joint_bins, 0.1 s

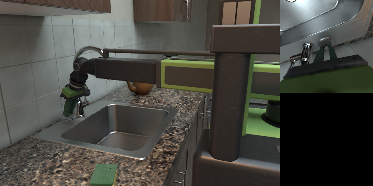R joints -83 248 0 -64 1, 158 875 224, 6 44 -90, -99 13 0, 20. Torso joints 694. Camera -652 177 597, 89 36 -27, 37 -93 -2

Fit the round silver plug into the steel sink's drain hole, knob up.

128 117 128 128 128 0 128
